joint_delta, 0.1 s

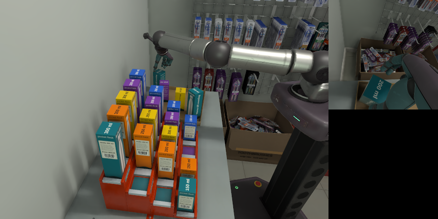R joints 24 88 -78 37 50 65 88, 535 -565 169, 26 -13 -96, -70 -70 -10, 72, tips 15 3 125, 24 90 126, 6 90 126, -10 40 66, -22 39 60. Torso joints 798. Base. Camera 731 596 721, -16 -80 -59, -98 18 1

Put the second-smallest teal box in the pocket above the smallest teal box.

R501507502498501495505494t500504500i500497500m500495500r500500500l500500500 B500500500
